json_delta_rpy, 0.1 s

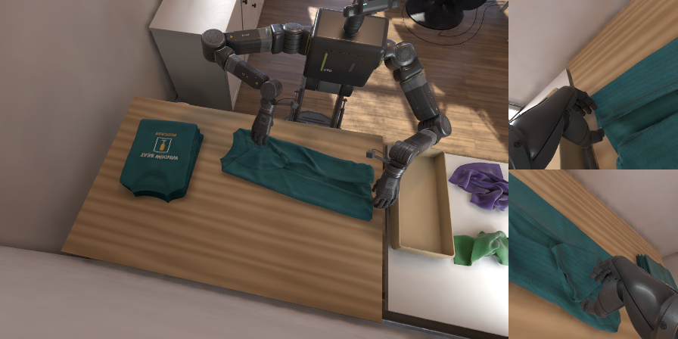R 421 -242 74, -5 1 -100, 99 -11 -5, 46, tips 15 17 125, 21 77 126, 4 78 125, -12 78 122, -28 80 110. L 575 244 54, 0 0 -100, -100 2 0, 40, tips 15 -19 124, 21 -74 126, 4 -74 126, -12 -75 121, -27 -77 109. Base. Camera 1006 -136 1070, -39 -11 -92, -24 97 -1

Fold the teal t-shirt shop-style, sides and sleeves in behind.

{"right": {"position": {"x": -3.5, "y": -0.1, "z": -5.4}, "rotation": {"roll": 0.1, "pitch": 0.2, "yaw": -0.8}}, "left": {"position": {"x": 1.3, "y": 0.8, "z": -3.9}, "rotation": {"roll": 0.0, "pitch": 0.1, "yaw": -0.3}, "grip": 0.41}}
